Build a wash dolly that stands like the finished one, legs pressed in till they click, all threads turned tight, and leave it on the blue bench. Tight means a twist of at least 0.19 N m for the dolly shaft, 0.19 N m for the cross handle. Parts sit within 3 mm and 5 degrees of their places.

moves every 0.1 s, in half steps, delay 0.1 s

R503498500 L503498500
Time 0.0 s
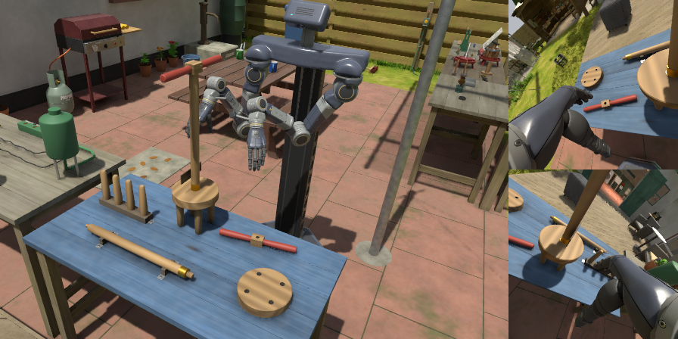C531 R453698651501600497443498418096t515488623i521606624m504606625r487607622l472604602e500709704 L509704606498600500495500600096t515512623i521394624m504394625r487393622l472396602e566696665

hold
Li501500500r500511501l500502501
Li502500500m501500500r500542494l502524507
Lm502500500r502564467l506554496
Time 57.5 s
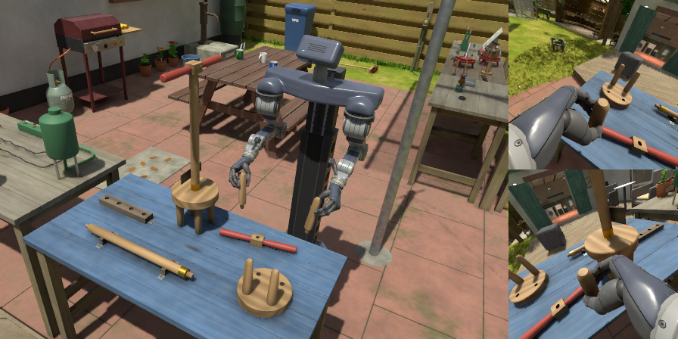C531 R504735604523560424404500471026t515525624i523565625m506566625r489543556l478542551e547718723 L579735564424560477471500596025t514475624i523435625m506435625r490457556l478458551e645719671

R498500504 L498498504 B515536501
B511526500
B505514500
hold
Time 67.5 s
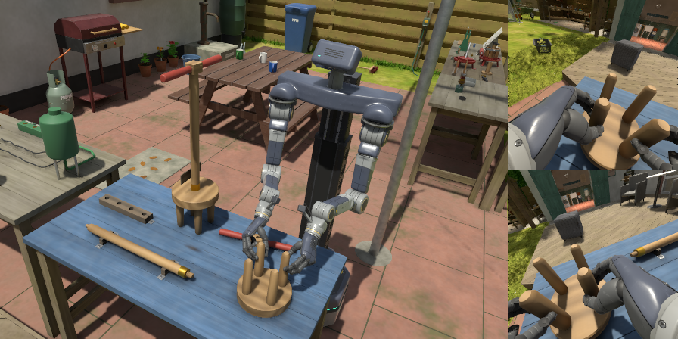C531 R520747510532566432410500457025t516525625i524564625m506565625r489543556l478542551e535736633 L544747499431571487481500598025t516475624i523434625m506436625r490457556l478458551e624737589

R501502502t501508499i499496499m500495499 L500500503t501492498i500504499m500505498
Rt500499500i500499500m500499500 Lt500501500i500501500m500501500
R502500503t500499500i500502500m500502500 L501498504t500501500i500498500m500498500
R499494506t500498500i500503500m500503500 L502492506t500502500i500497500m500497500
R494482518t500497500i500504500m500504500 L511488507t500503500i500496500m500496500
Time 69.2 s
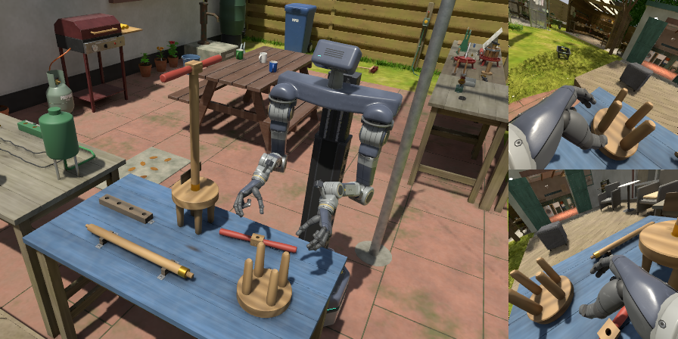C531 R511733559521563425404500473066t515506625i524587626m506587625r490540565l479539560e546739672 L561732520426557463458505591066t515494625i524412626m507413626r490460565l478461559e638740613

R490482597 L527482550501482512500
R493486575501500502500 L520484535503490508500
R494490551 L513488523502496503500
R497496525 L507496512501498502500
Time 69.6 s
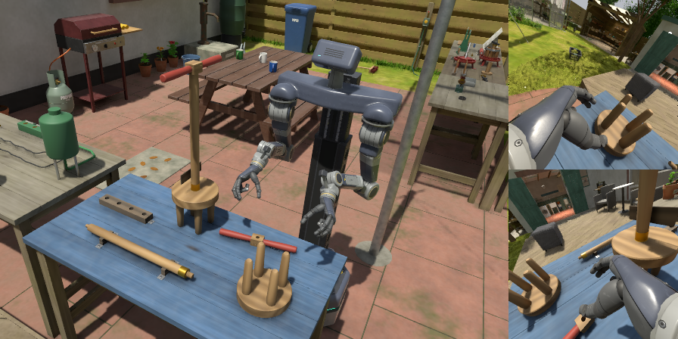C531 R509729581519564425403500475066t515506625i524587626m506587625r490540566l479539560e555731691 L568727531427550454447501585066t515494625i524412626m507413626r490460566l478461559e645739621

hold
R500500500
hold
hold
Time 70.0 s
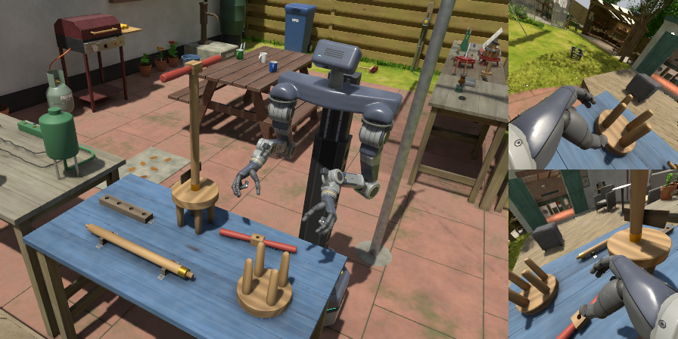C531 R508729583519564425403500475066t515506625i524587626m506587625r490540566l479539560e556731692 L568727532427550454446500584066t515494625i524412626m507413626r490460566l478461559e645738622

hold
R501500502
R501502502
L501500502
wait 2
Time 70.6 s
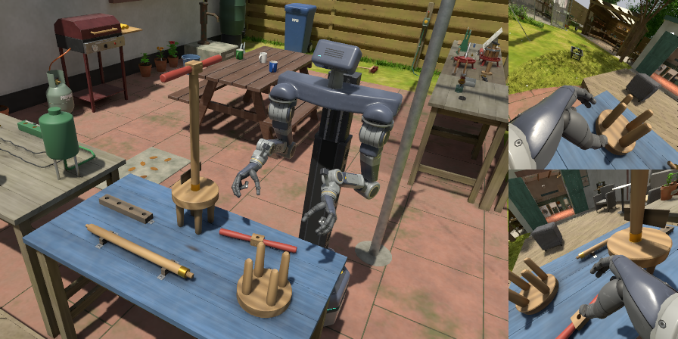C531 R508730583519564425403500475066t515506625i524587626m506587625r490540566l479539560e556731692 L568727532427550454447500585066t515494625i524412626m507413626r490460566l478461559e645738622

hold
R502518493504492502500t500497500i500504500m500504500
R503538485509480505500
R505550478512468509500m500503500
R505558473513460510500
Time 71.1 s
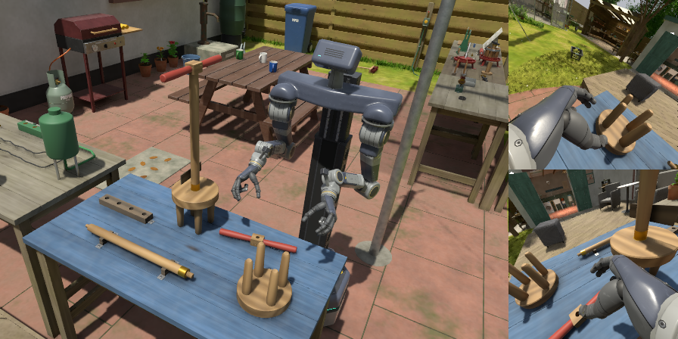C531 R509735581525568431406499465072t515504625i524591626m506591625r490540566l479539560e553732690 L568727532427550454447500585066t515494625i524412626m507413626r490460566l478461559e645738622

R503566472515456509500
R504572469513454507500
R505574468511454507500
R509572470508458507500
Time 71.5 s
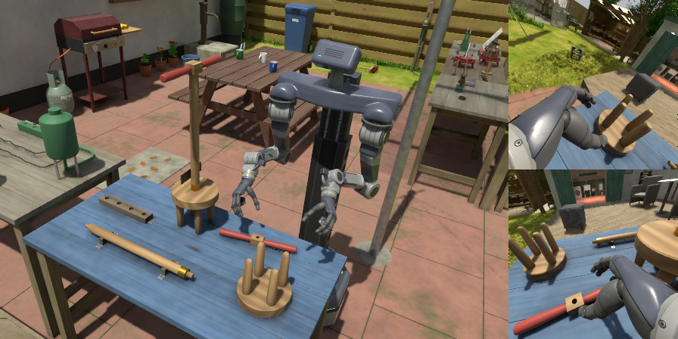C531 R510751574541576450424499435073t515503625i524591626m506591625r490540566l479539560e548737680 L568727532427550454447500585066t515494625i524412626m507413626r490460566l478461559e645738622

R511558476505468503500
R510538484504478502500
R508518494501488502500
hold
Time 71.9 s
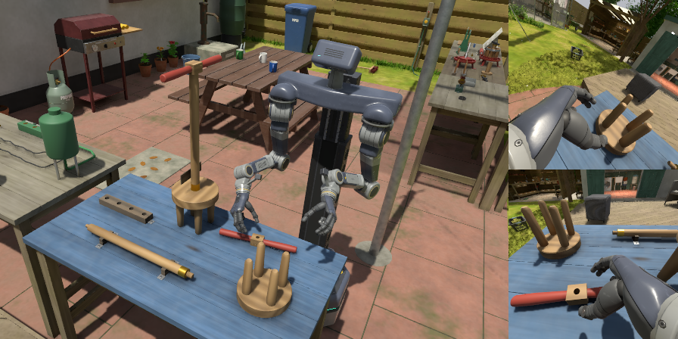C531 R512763570550578463440500420073t515503625i524591626m506591625r490540566l479539560e546739673 L568727532427550454447500584066t515494625i524412626m507413626r490460566l478461559e645738622

hold
hold
hold
R511516494t500502500i500496500m500495500
R522532485
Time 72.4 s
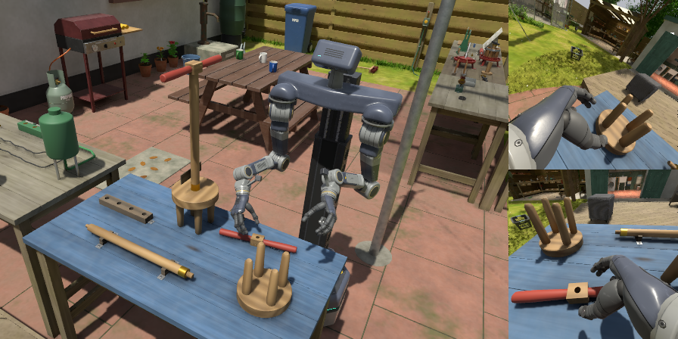C531 R513763570549579463440500420073t515503625i524591626m506591625r490540566l479539560e546739673 L568727532427550454447500585066t515494625i524412626m507413626r490460566l478461559e645738622

R526538482501500502500i500496500m500495500
R526538482t500502500i500496500m500495500
R525536483t500502500i500496500m500495500
R520530487t500502500i500496500m500495500
